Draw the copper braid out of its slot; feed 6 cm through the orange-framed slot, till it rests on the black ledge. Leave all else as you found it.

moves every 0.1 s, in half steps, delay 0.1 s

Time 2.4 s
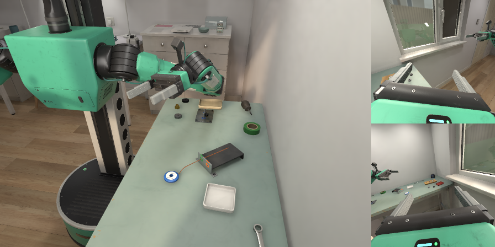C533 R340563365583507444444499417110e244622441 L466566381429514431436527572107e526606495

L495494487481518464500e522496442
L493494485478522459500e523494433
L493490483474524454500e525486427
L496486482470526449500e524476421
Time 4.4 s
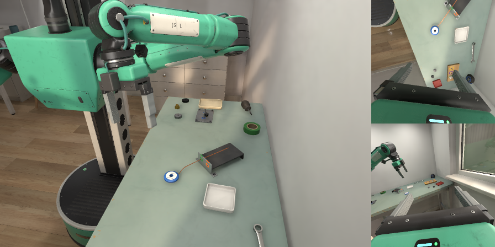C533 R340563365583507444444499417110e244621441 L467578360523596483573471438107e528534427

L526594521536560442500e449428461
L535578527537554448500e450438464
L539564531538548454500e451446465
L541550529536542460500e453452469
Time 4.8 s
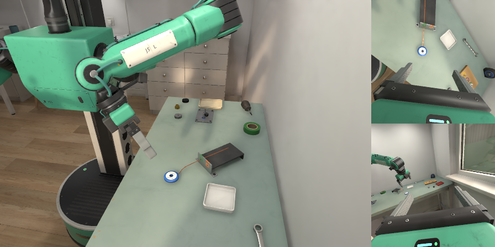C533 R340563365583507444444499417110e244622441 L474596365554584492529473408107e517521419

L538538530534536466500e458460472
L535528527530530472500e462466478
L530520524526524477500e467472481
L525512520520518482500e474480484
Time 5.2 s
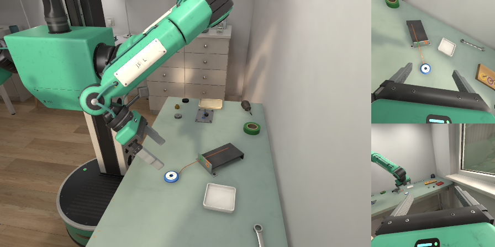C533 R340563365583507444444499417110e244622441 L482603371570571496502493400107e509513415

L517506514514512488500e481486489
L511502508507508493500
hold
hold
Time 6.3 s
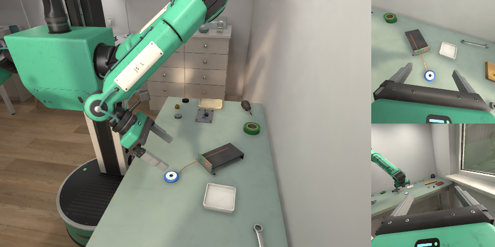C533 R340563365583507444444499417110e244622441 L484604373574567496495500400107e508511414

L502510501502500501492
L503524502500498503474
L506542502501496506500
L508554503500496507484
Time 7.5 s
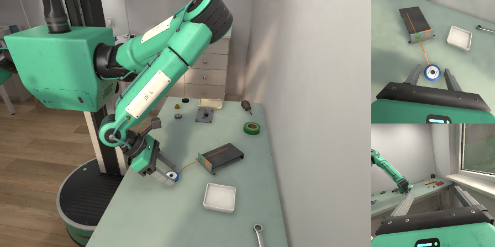C533 R340563365583507444444499417110e244622441 L487625373568573499499500400061e510522406

hold
L500498503500500500479
hold
hold
L499498502
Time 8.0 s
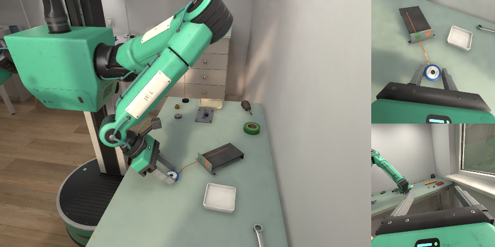C533 R340563365583507444444499417110e244622441 L487625373568573499499500400044e510522406

hold
hold
L497496498500500500509
L490494493
L479494485500498500509
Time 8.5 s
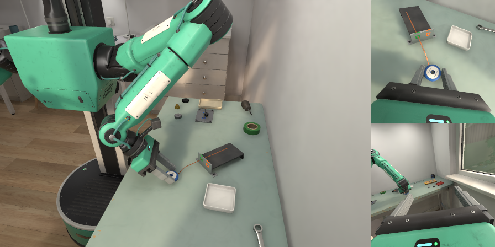C533 R340563365583507444444499417110e244622441 L486625372568573499499500400044e509522405

L471496479500496500500
L466496476500496500509
L467498474
L467498474499498502500
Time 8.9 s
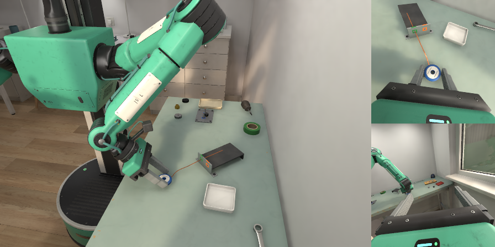C533 R340563365583507444444499417110e244622441 L480625367569573501501500400045e502521398

L467498474499496502500
L466498476500496500500
L466498476e479518470
L472500477500498500500e497532476
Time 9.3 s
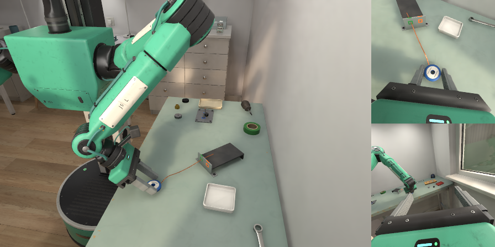C533 R340563365583507444444499417110e244622441 L473625361568573502503500400045e496522392

L480502483e495524479
L485502490499498502500
L489500495500498500512
L495500497500500500500
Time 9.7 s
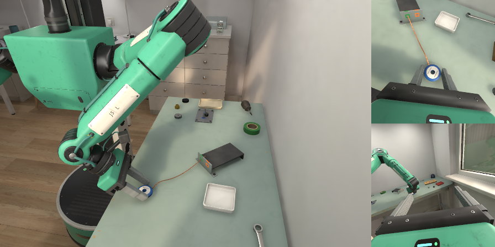C533 R340563365583507444444499417110e244621442 L469625358568573503505500400045e495525389

hold
hold
L500498503
hold
hold
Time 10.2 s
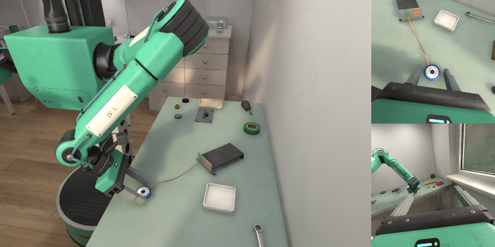C533 R340563365583507444444499417110e243621442 L468625357568573503505500400057e494525389

L504490505
L509482509500498500495
L520474517500494500500
L536468526499488502487
L552468537499480502500
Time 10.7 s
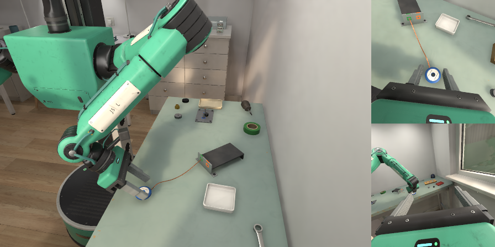C533 R340563365583507444444499417110e244621442 L471621360568573506508500400042e500523395

L564472548499474502490
L568482553500470500500
L569492555500466500495
L569500552500464500500
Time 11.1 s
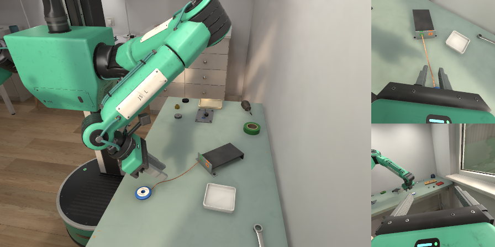C533 R340563365583507444444499417110e244621442 L485617370564574518527500404023e514526409

L566506552500466500496e541510556
L563508550501468498500e533508551
L556508545501470498500e526504543
L543506533501476498500e518500533
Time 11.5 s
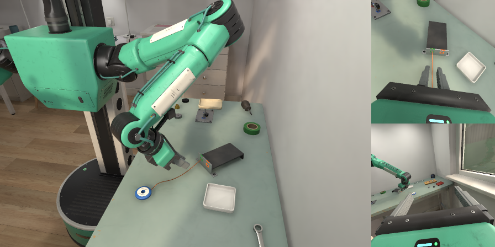C533 R340563365583507444444499417110e244621441 L498618380557575534550500413020e523529421

L526502521501486498500
L512500511501494498500
hold
hold
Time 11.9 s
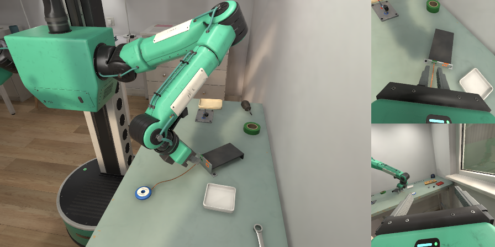C533 R340563365583507444444499417110e244622441 L504620384554574539558501418020e524529424

hold
L500500503500498497497
L500504503505498493496
L500510503508498489500
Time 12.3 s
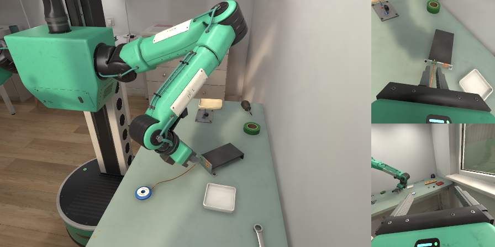C533 R340563365583507444444499417110e244622441 L504620384556572541559500419016e523529422

L500514503510498485500
L502514501512498484500
L502514501512498484500
L500510503509498487497e465492453
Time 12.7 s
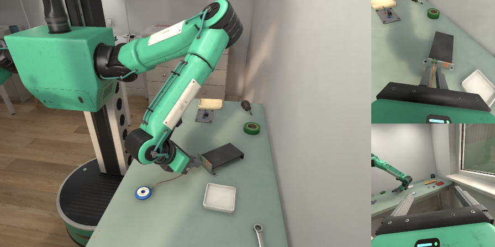C533 R340563365583507444444499417110e244622441 L504623384563562547560500420016e516528411

L502506504507500490500e470490463
L500502503
hold
hold
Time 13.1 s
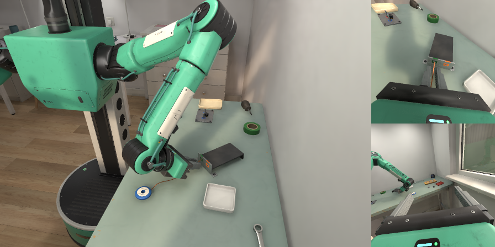C533 R340563365583507444444499417110e244621441 L504625384566557549560500420013e513527406

L499498502500498500496
hold
L499498502500500500497
hold
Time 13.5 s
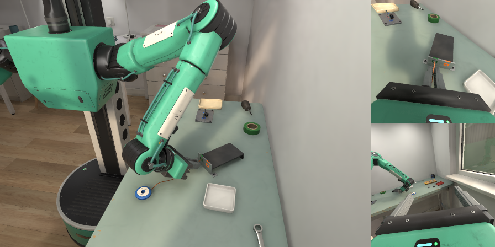C533 R340563365583507444444499417110e244621441 L504625384565557550560500420002e513527406

hold
hold
L499496502495500504497
L497494500490500510500
L497494500487500518500
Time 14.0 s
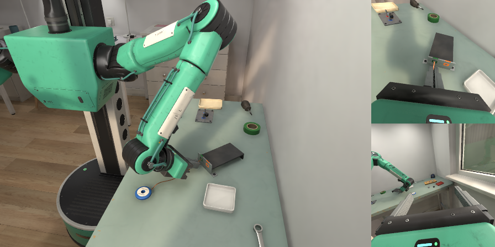C533 R340563365583507444444499417110e244621441 L504625384564560548560500420002e515527409

L494492498484500523504
L492494497483500524500
L491494496484500523500
L491496496488500516500
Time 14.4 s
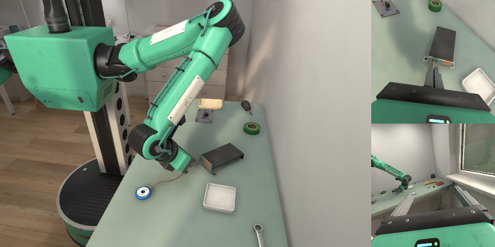C533 R340563365583507444444499417110e244621442 L503624383553575540560501420002e524530422

L494496498492500511500
L496498499
hold
hold
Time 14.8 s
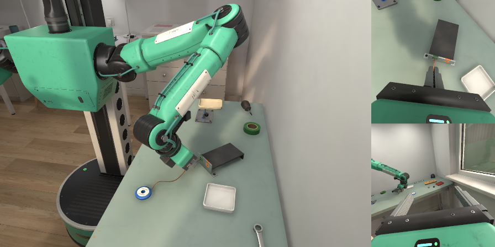C533 R340563365583507444444499417110e244621441 L502623382547580536560501420002e526531425

hold
hold
L500498503
L502496504
hold
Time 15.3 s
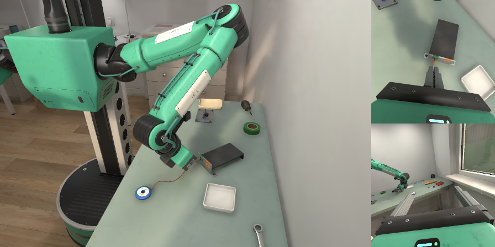C533 R340563365583507444444499417110e244621441 L502623383547580537560501420002e526531426

hold
hold
L497498500
L496496499
L495496494500502500500
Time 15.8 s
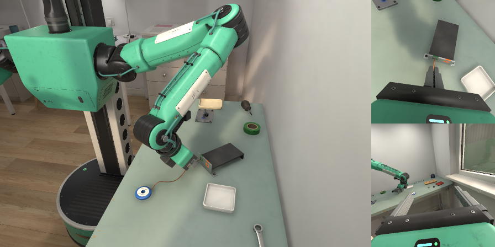C533 R340563365583507444444499417110e244621441 L502623382547580537560501420002e526531425

L497496488500504500500
L504498481500508500500
L511498478499508502500
L513498482497508500500
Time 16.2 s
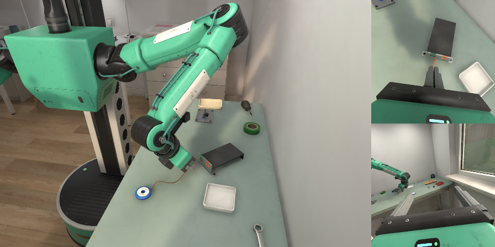C533 R340563365583507444444499417110e244621441 L502623379549580535557501418002e525531423

L513498485
L511498491
L507498497
hold
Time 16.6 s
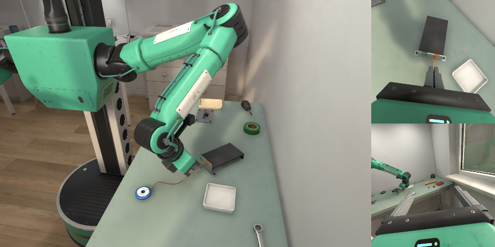C533 R340563365583507444444499417110e244621441 L505623376549581533555500416002e525531423

hold
L499496502
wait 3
L500498503
L502498504
L504498505
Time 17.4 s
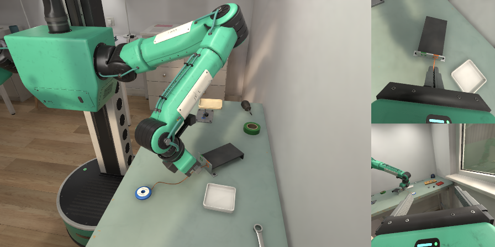C533 R340563365583507444444499417110e244621441 L505623376549581533555500416002e525531424

L504498505
hold
hold
L503498502
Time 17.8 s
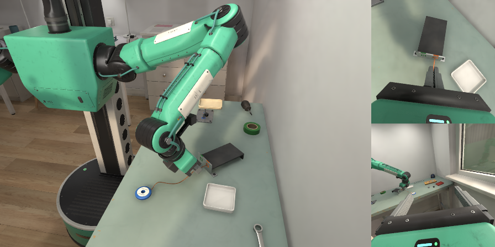C533 R340563365583507444444499417110e243621441 L505623376549581532555500416002e525531424

L500498503
L499498502
L499500502501502498500
hold
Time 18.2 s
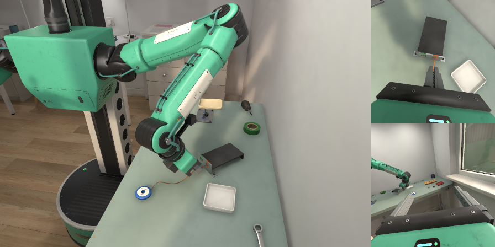C533 R340563365583507444444499417110e244621441 L505623376550580533554500416002e525531423

L499498502500500500500
hold
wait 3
L497498500
hold
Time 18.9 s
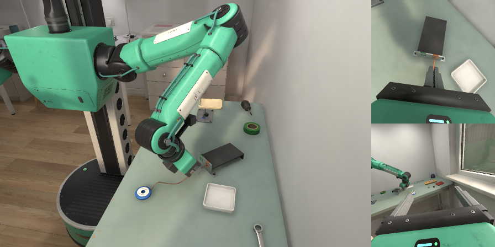C533 R340563365583507444444499417110e244621441 L505623376550580533554501416002e525531423

hold
hold
L502498504
hold
L502498504
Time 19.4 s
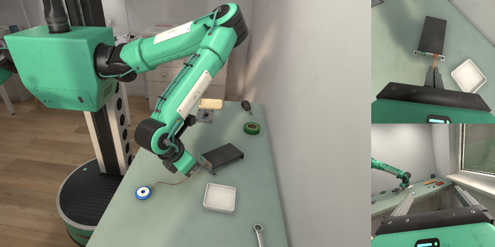C533 R340563365583507444444499417110e244621441 L505623376550580533554501416002e525531423

L502498504
L502498504
hold
hold
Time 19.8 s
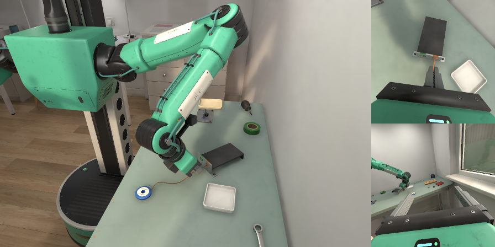C533 R340563365583507444444499417110e244621441 L506623376550580533554501416002e525531424

L502498504
L505498506
L509498509
L510498510
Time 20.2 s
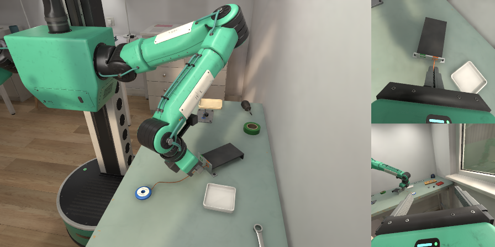C533 R340563365583507444444499417110e244621441 L507623377549581533555501416002e526532425

L512498511
L512498511
L510496510
L507496507
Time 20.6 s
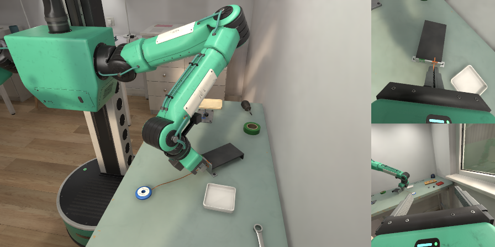C533 R340563365583507444444499417110e244621441 L510623379549581533554501416002e527532428

L504498505
hold
hold
hold
L499496502500500500514
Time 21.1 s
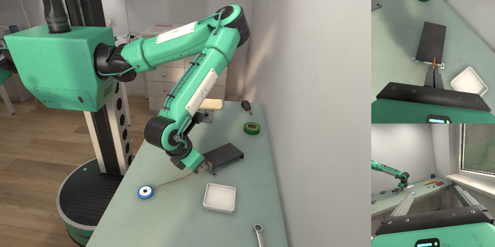C533 R340563365583507444444499417110e244621441 L510623379550580533554501416002e528532429

hold
hold
L500498503
L499496502499500502500
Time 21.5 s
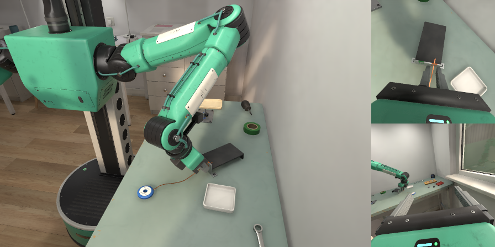C533 R340563365583507444444499417110e244621441 L510623379550580533554501416016e528532429

L497490500497502505500
L497480500493502510500
L498472503490502515503
L503470507487502518500
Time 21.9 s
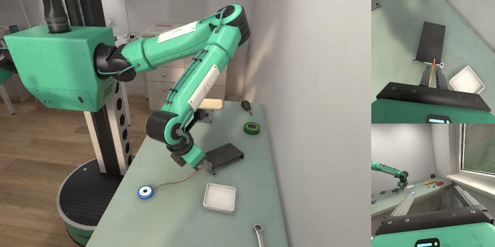C533 R340563365583507444444499417110e244621441 L510621379545584530554501416018e529533432

L509474509484502523500
L516482512484500526500
L523490516484500526500
L522498518486500522500
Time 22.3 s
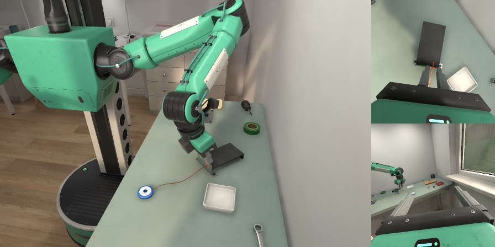C533 R340563365583507444444499417110e244622442 L513616381528594518553500415019e531528451

L517506514490500515500
L513512509494500508500
L507514505
L502508504
